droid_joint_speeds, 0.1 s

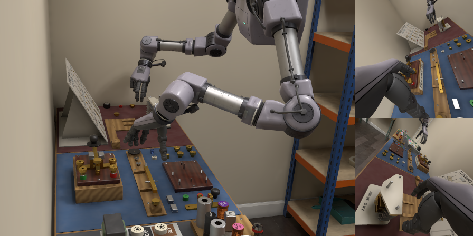R joints 7 41 81 81 -84 -88, 424 -436 121, 7 5 -100, 21 98 6, 67, tips 15 7 124, 24 86 125, 5 90 125, -11 40 66, -27 37 59. L joints -17 37 127 55 -68 -30, 369 289 189, 3 -4 -100, -64 77 -5, 96, tips 15 12 123, 26 -105 124, 5 -106 125, -16 -106 122, -40 -102 103. Torso joints 564. Base. Camera 358 1474 721, -5 -94 -34, -100 3 5

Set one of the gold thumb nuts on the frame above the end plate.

[0.15, -0.12, -0.38, -0.25, 0.63, 0.64, 0.42, 0.000, 0.000, 0.000, 0.005, -0.026, 0.001, 0.000, 0.000, 0.000, 0.000, 0.000, 0.000, 0.000, 0.000, 0.000, -0.01, 0.00, 0.01, 0.00, 0.00, 0.00, 0.00, 0.000, 0.000, 0.000, 0.000, 0.000, 0.000, 0.000, 0.000, 0.000, 0.000, 0.000, 0.000, 0.000, 0.000, 0.000, 0.000, 0.000, 0.000, 0.00]
